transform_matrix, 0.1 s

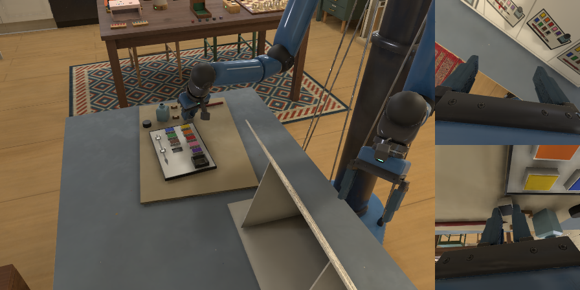R 537 -299 854, 2 -50 -87, 100 5 0, 20. L 435 353 929, 47 18 -87, 17 -98 -11, 94. Base. Camera 981 619 1505, -41 -67 -62, -85 53 -1
right matrix: -0.046 0.999 0.021 0.537 0.865 0.050 -0.500 -0.299 -0.500 -0.005 -0.866 0.854; gripper: 0.020
left matrix: 0.867 0.174 0.466 0.435 0.100 -0.979 0.179 0.353 0.487 -0.108 -0.866 0.929; gripper: 0.094
base: 0.000 0.000 0.000

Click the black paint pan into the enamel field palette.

right matrix: -0.053 0.998 0.026 0.539 0.866 0.059 -0.496 -0.297 -0.497 -0.004 -0.868 0.867; gripper: 0.000
